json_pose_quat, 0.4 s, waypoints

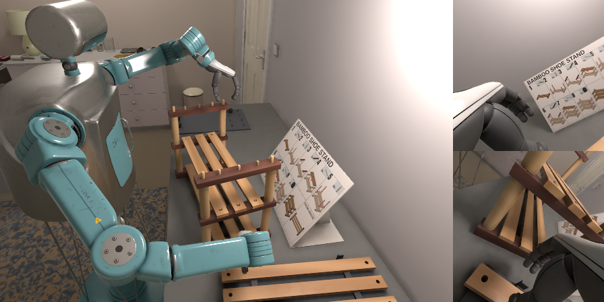R 496 -332 75, 0 0 -100, 16 99 0, 46, tips 15 16 125, 21 78 126, 4 77 125. L 506 116 400, 4 -17 -99, -98 -19 0, 46, tips 15 -16 125, 21 -77 126, 4 -77 125. Base. Camera 374 -785 767, 12 82 -55, 99 -14 0
{"right": {"position": [0.496, -0.332, 0.075], "rotation": [0.001, 0.078, 0.997, -0.001], "gripper": 0.046, "thumb": [0.015, 0.016, 0.125], "index": [0.021, 0.078, 0.126], "middle": [0.004, 0.077, 0.125]}, "left": {"position": [0.506, 0.116, 0.400], "rotation": [0.054, 0.768, -0.635, 0.068], "gripper": 0.046, "thumb": [0.015, -0.016, 0.125], "index": [0.021, -0.077, 0.126], "middle": [0.004, -0.077, 0.125]}, "base": [0.000, 0.000, 0.000]}

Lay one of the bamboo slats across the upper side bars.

{"right": {"position": [0.498, -0.333, 0.073], "rotation": [0.000, 0.078, 0.997, -0.001], "gripper": 0.047, "thumb": [0.015, 0.017, 0.125], "index": [0.022, 0.077, 0.126]}, "left": {"position": [0.510, 0.114, 0.398], "rotation": [0.054, 0.768, -0.635, 0.065], "thumb": [0.015, -0.017, 0.124], "index": [0.021, -0.078, 0.126], "middle": [0.004, -0.078, 0.125]}, "base": [0.082, -0.048, 0.064]}
